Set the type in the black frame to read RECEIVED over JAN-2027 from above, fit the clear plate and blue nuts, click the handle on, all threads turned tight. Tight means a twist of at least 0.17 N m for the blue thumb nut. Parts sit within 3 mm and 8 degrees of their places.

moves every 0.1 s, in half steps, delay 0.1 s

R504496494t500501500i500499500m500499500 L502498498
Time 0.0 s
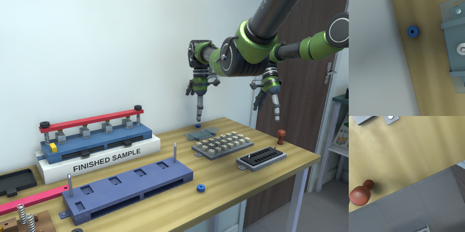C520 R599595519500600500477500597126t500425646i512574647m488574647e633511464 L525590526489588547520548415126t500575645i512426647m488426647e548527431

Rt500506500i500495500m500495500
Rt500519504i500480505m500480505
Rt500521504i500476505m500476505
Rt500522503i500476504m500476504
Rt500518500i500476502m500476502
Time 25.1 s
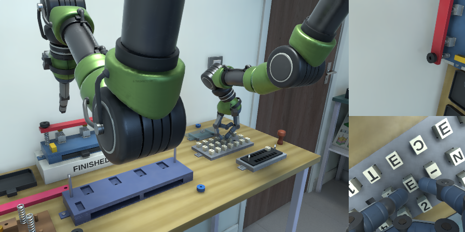C520 R553610493494600496401494485000t500493644i512521647m488478598e576531418 L424546432452555568531583455126t500575645i512426647m488426647e490537337

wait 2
R500504498
R500508498
R500512498
R500512498
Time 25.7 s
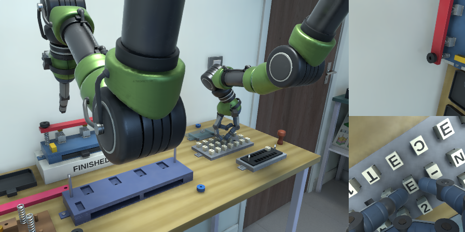C520 R553611493494600496401494485000t500493644i512521647m488478598e576531418 L424546432452555568531583455126t500575645i512426647m488426647e490537337

R502510498
R502506498
R502504498
hold
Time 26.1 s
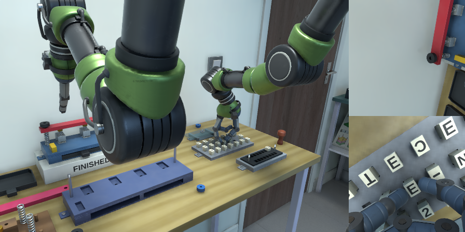C520 R553613493494600496401494485000t500493644i512521647m488478598e576531419 L424546432452555568531583455126t500575645i512426647m488426647e490537337

hold
Rt500499500
Rt500499501
hold
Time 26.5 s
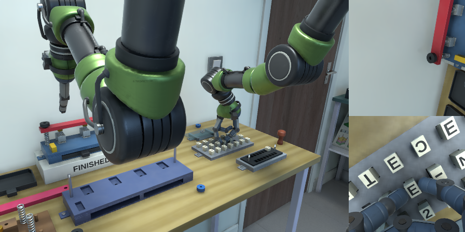C520 R553613493494600496401494485000t500493644i512521647m488478598e576530419 L424546432452555568531583455126t500575645i512426647m488426647e490537337

Rt500503499i500497500
hold
hold
Rt500503499i500496500
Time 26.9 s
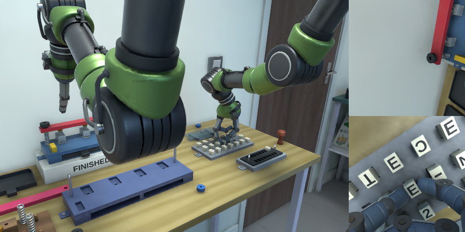C520 R553613493494600496401494485000t500494644i512520647m488478598e576530419 L424546432452555568531583455126t500575645i512426647m488426647e490537337

Rt500504498i500495500
Rt500505497i500493499
Rt500505497i500492498
Rt500505497i500491497
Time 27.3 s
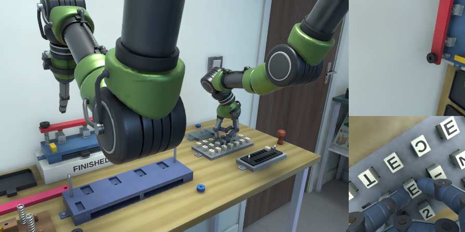C520 R553613493494600496401494485000t500495644i512519648m488478598e576530419 L424546432452555568531583455126t500575645i512426647m488426647e490537337

Ri500490495
hold
hold
hold
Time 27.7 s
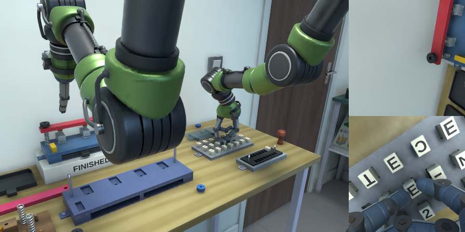C520 R553614493494600496401494485000t500495643i512518646m488478598e576530419 L424546432452555568531583455126t500575645i512426647m488426647e490537337

R500472498502500500500t500500501i500499501
R500448498504500502500
R502438496504508504500t500500502i500498502
R506446494504518506500i500495500
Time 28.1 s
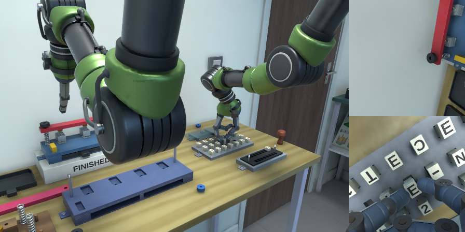C520 R553610494494600497401494485000t500494644i512520647m488478598e576531418 L424547432452555568531583455126t500575645i512426647m488426647e490537337

R510462492504534508500t500503500i500493499
R514480489507548512500t500504498i500493497
R519492485509562516500
R525496483509574520500
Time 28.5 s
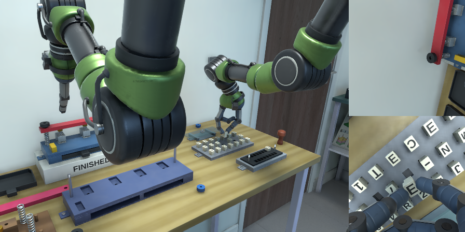C520 R554603493490599501401490500000t500494645i512518648m488479598e579533415 L424546432452555568531583455126t500575645i512426647m488426647e490537337

R531498479511586522500t500502497i500500498
R535498474511594522500t500503496
R537500470513602521500t500503495i500498497
R539500470513608521500t500504496i500496497
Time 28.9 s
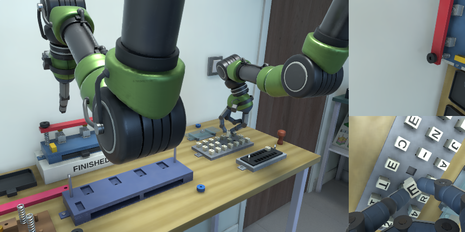C520 R558603490481597514413477543000t500495643i512520647m488478598e584535409 L424546432452555568531583455126t500575645i512426647m488426647e490537337

R541500468513612521500t500503499i500494498
R541498468513616519500t500502502i500492499
R542498466513620513500
R542498466512622509500
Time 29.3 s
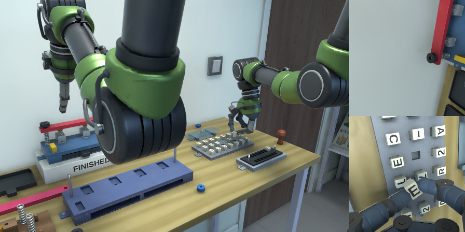C520 R564603486485593533458464583000t500496642i512520646m488478598e589538399 L424546432452555568531583455126t500575645i512426647m488426647e490537337

R540500466512622505500
R539500468512622503500
R537500470510618500500
R537498472508616496500
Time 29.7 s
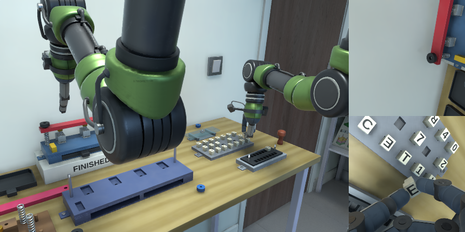C520 R572603481508590543521457588000t500495644i512518646m488478598e592540389 L424546432452555568531583455126t500575645i512426647m488426647e490537337

R535500474506610494500
R531498479504604490500
R527500481502594490500
R523500483499586488500
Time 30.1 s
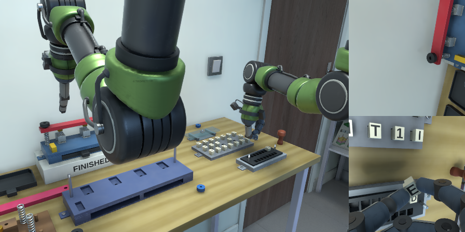C520 R578603477536588532567452556000t500495644i512518646m488478598e593540386 L424546432452555568531583455126t500575645i512426647m488426647e490537337

R519506487500576490500
R516512489500564490500
R512520491498548492500
R506524494498532494500
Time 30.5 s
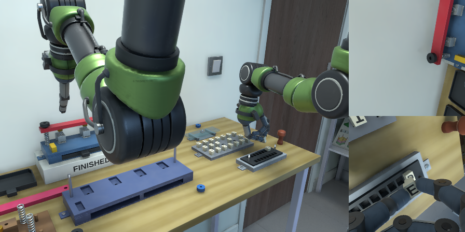C520 R582604474551585511582448522000t500495644i512518646m488478598e592540389 L424546432452555568531583455126t500575645i512426647m488426647e490537337

R504518496498518496500
R502510498
hold
hold
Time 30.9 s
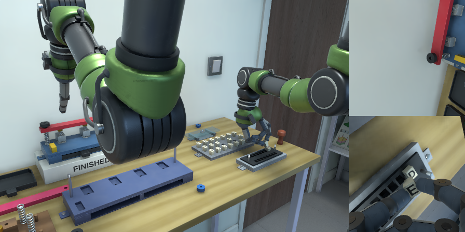C520 R583607474555584502583445510000t500495644i512518646m488478598e591540392 L424546432452555568531583455126t500575645i512426647m488426647e490537337

hold
R502504500490498508500
R502510500483498515500
R502514502483498515500
R502514500488500509500
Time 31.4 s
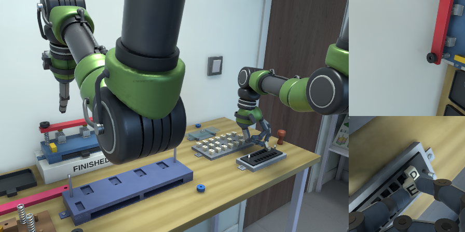C520 R583608474552585499585449513000t500495644i512518646m488478598e591539394 L424546432452555568531583455126t500575645i512426647m488426647e490537337

R500510498
R498506498
R498504496
R496502498500500502500
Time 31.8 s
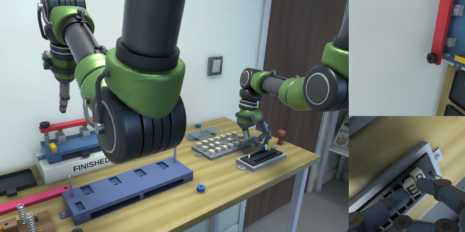C520 R583610474549587495587452515000t500495644i512518646m488478598e591539396 L424546432452555568531583455126t500575645i512426647m488426647e490537337

R500500498503500512500
R504498498505500522500
R510498498508500534500
R514498495508500544500
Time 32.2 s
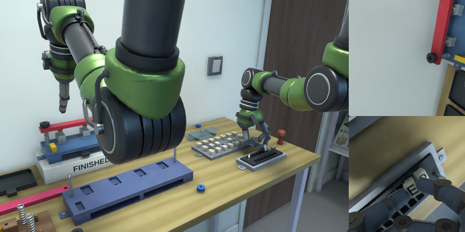C520 R582610474544590495589457515000t500495644i512518646m488478598e591539395 L424547432452555568531583455126t500575645i512426647m488426647e490537337

R518498495508500548500
R520500495508500548500
R514500497508500534500
R508500498
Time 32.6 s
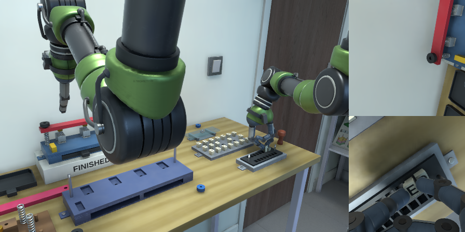C520 R584611474520598499597480514000t500494644i512518646m488478598e594540391 L424546432452555568531584455126t500575645i512426647m488426647e490537337

hold
R500498498500500502500
hold
hold
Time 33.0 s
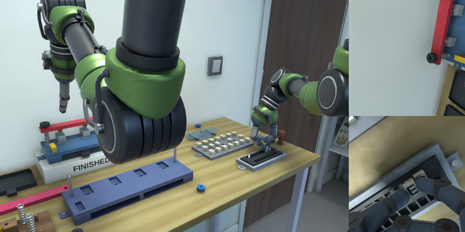C520 R585611473512599501598488513000t500494644i512518646m488478598e594540390 L424546432452555568531583455126t500575645i512426647m488426647e490537338

Rt500497501i500502500
Rt500495502i500504500
Rt500494502i500505500
Ri500503500
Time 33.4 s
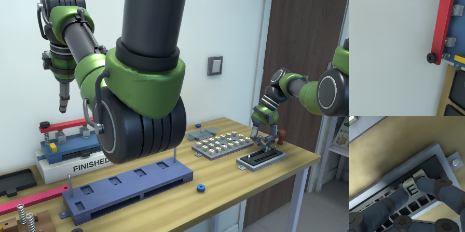C520 R585611473512599501598488513000t500492645i512520646m488478598e594540390 L424546432452555568531583455126t500575645i512426647m488426647e490537337

Rt500501500i500501500
Rt500503499i500499500
hold
hold
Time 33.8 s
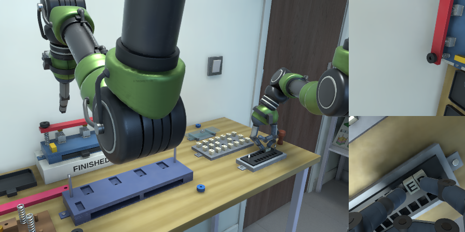C520 R585611473512599501598488513000t500491645i512522646m488478598e594540390 L424546432452555568531583455126t500575645i512426647m488426647e490537337

Ri500499500
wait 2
R496486498
R488474497
R468472496500500502500
R444482493
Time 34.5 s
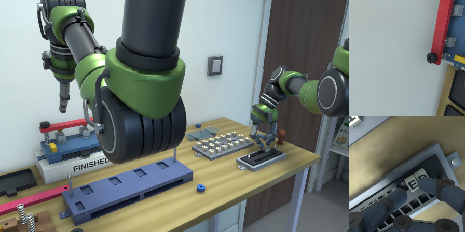C520 R583609473512599501598488513000t500492645i512521646m488478598e594540389 L424546432452555568531583455126t500575645i512426647m488426647e490537337

R415490490502498504500
R395496487502498504500
R379498486502498506500
R369500486502498506500
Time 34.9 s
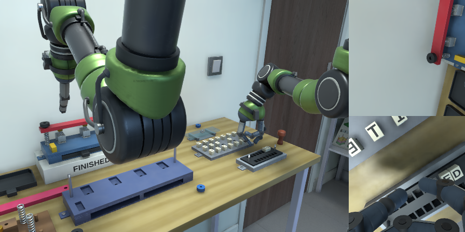C520 R570607472511599502598489514000t500492645i512521646m488478598e594540388 L424546432452555568531583455126t500575645i512426647m488426647e490537337

R367500486502498506500
R373500486502498506500
R387502487
R403506489502498506500
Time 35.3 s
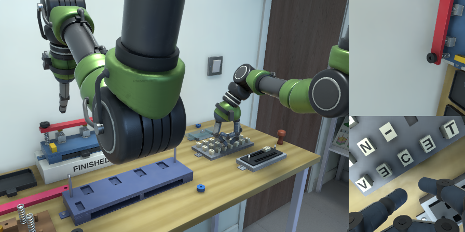C520 R548607470508600503598491515000t500492645i512521646m488478598e591540390 L424546432452555568531583455126t500575645i512426647m488426647e490537338

R432514491
R458518494
R480516495
hold
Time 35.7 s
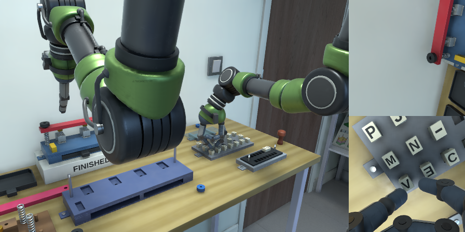C520 R537610469507600504599493516000t500492645i512521646m488478598e589539393 L424547432452555568531583455126t500575645i512426647m488426647e490537337

hold
hold
R500504500
R500510498
R500512498
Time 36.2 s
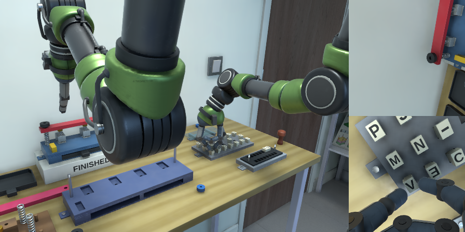C520 R536611469506600504599493516000t500492645i512521646m488478598e588539393 L424546432452555568531583455126t500575645i512426647m488426647e490537337

R500514498
R500512498
R500508500
hold
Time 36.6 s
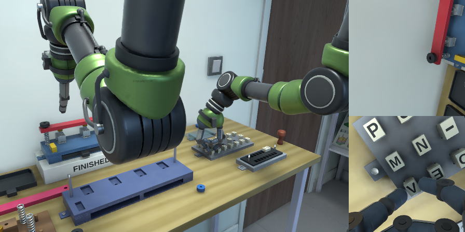C520 R536613469506600504599493516000t500492645i512521646m488478598e588539394 L424547432452555568531583455126t500575645i512426647m488426647e490537337

hold
R502500498
hold
hold
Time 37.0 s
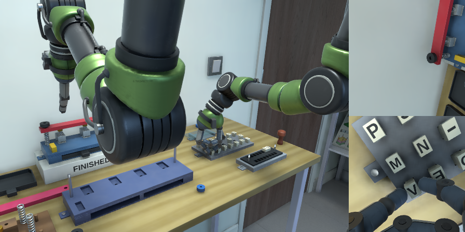C520 R536614469506600504599493516000t500492645i512521646m488478598e588539394 L424546432452555568531583455126t500575645i512426647m488426647e490537337

hold
Rt500503498i500497500
hold
hold
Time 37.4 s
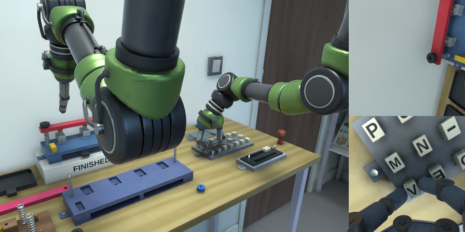C520 R536614469506600504599493516000t500492645i512521646m488478598e588539394 L424546432452555568531583455126t500575645i512426647m488426647e490537337

Rt500503499i500497500
Rt500504499i500495500
Rt500505499i500493500
Rt500506499i500492499
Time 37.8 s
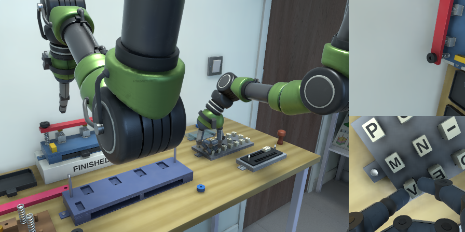C520 R536614469506600504599493516000t500495644i512520647m488478598e588539394 L424546432452555568531583455126t500575645i512426647m488426647e490537337

Ri500491498
Rt500506498i500490497
hold
hold
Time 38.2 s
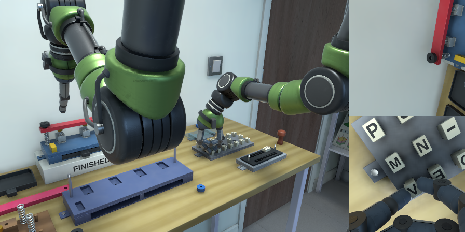C520 R536613469506600504599493516000t500496644i512519648m488479598e588539394 L424546432452555568531583455126t500575645i512426647m488426647e490537337

R502474498
R502450498
R508436500500502498500
R520444499500502492500
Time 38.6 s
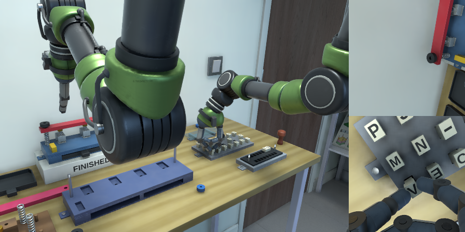C520 R536610469506600504599493516000t500496644i512519648m488479598e588539393 L424547432452555568531583455126t500575645i512426647m488426647e490537337

R548462500499502482500
R578478502499502474500
R608490505496504466500
R627498508496506462500
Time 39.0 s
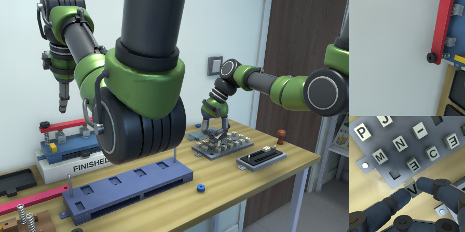C520 R542603469514599504598486515000t500496644i512519648m488479598e589540392 L424546432452555568531583455126t500575645i512426647m488426647e490537337

R637500508496506460500
R639500507496504460500
R624506506496504462500
R606512505496504466500
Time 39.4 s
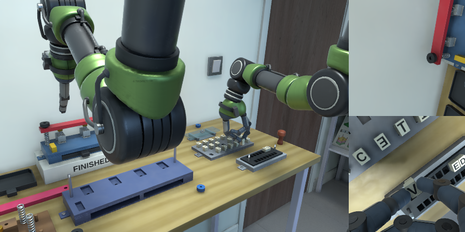C520 R564603471534594501593466512000t500496644i512519648m488479598e591540391 L424546432452555568531583455126t500575645i512426647m488426647e490537337

R572520503497502474500
R544524502499502482500
R520520499
hold
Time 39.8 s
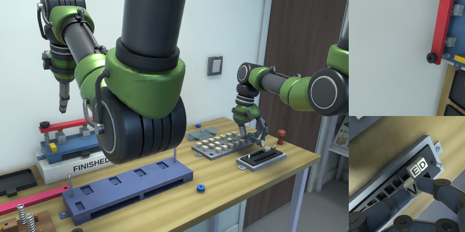C520 R578606472549587498587452512000t500496644i512519648m488479598e591540392 L424546432452555568531583455126t500575645i512426647m488426647e490537337

R502502498500500498500
hold
hold
hold
R500506498500496498500
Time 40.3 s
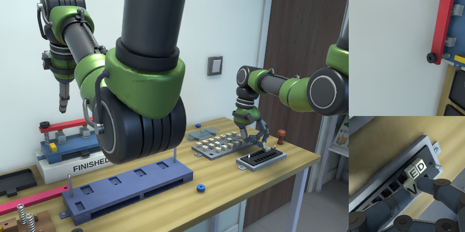C520 R579607472551586498586450511000t500496644i512519648m488479598e591540392 L424546432452555568531583455126t500575645i512426647m488426647e490537337

R498514498502494494500
R498518496
R500516496
R500510498
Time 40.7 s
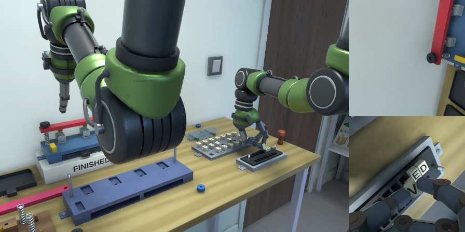C520 R579609472553585500584448513000t500496644i512519648m488479598e591540392 L424546432452555568531583455126t500575645i512426647m488426647e490537337

R498506498
hold
R496502498500500502500
R500500498503500512500
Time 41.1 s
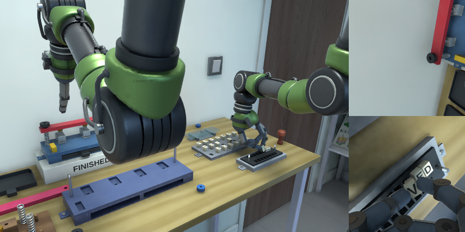C520 R579610472553585500584447513000t500496644i512519648m488479598e591539393 L424546432452555568531583455126t500575645i512426647m488426647e490537337

R504500498503500522500
R510498498506500536500
R514498497508500544500
R518500495508500550500
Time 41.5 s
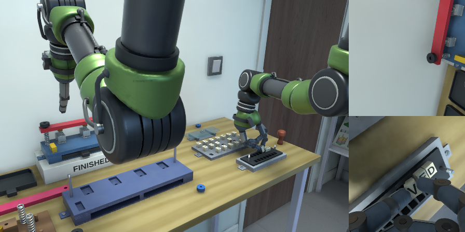C520 R579611472544590501589456513000t500496644i512519648m488479598e592540390 L424547432452555568531583455126t500575645i512426647m488426647e490537337

R518500495508500548500
R514500495508500534500
hold
R502500498502500506500
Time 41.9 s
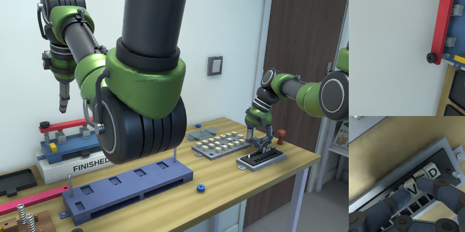C520 R581611471519598505597480511000t500496644i512519648m488479598e594540385 L424546432452555568531584455126t500575645i512426647m488426647e490537337

Rt500499498i500498498
Rt500499497i500498496
Rt500499496
Rt500501497i500496496
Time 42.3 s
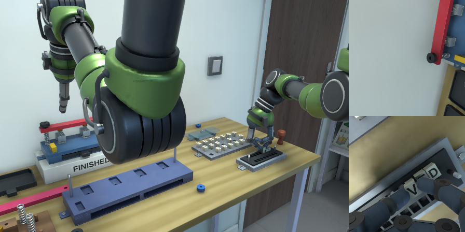C520 R581611471517598506598482511000t500494643i512519647m488479598e594540384 L424547432452555568531583455126t500575645i512426647m488426647e490537338

Rt500492502i500499497
Rt500485506i500501498
Rt500481508i500503501
Rt500491506i500503503
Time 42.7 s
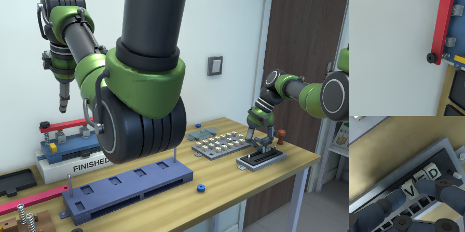C520 R581611471517598506598483511000t500488644i512518643m488478598e594540384 L424546432452555568531583455126t500575645i512426647m488426647e490537337

Rt500505500
Rt500517496
Rt500517495i500500501
Rt500511496
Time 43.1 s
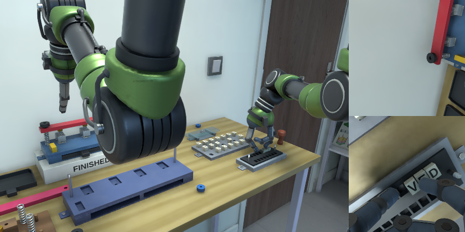C520 R581611471517598506598483511000t500485647i512521646m488478598e594540384 L424546432452555568531583455126t500575645i512426647m488426647e490537337

hold
hold
R502484498502494502500
R502472500506484502500
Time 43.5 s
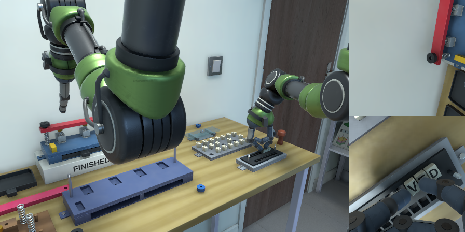C520 R581611471517598506598482511000t500496644i512521646m488478598e594540384 L424546432452555568531583455126t500575645i512426647m488426647e490537337

R502470502508470504500
R500480506510456504500
R499490512512440501500
R499496516514428499500
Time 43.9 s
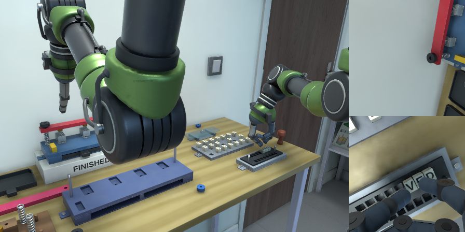C520 R581607472513598514595483527000t500496644i512521646m488478598e594540383 L424546432452555568531583455126t500575645i512426647m488426647e490537337

R499498522514418497500
R499500524516410495500
R497500528516400493500
R497500530514394489500
